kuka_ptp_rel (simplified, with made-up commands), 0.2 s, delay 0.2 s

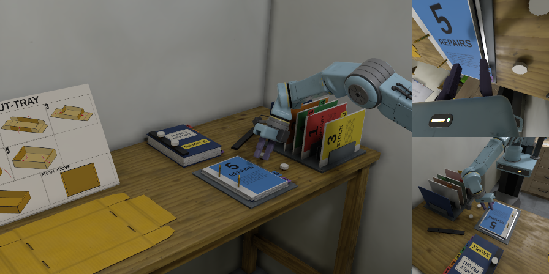R joints -9 67 -24 57 28 83 129, 737 67 855, 0 44 -90, 2 -90 -44, 36. Torso joints 515. Base. Camera -179 1120 1531, 68 -60 -41, -65 -76 3

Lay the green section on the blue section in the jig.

PTP_REL {A1 2.38, A2 -1.11, A3 1.00, A4 -5.54, A5 -9.19, A6 7.33, A7 -11.38}
GRIP(28.6)
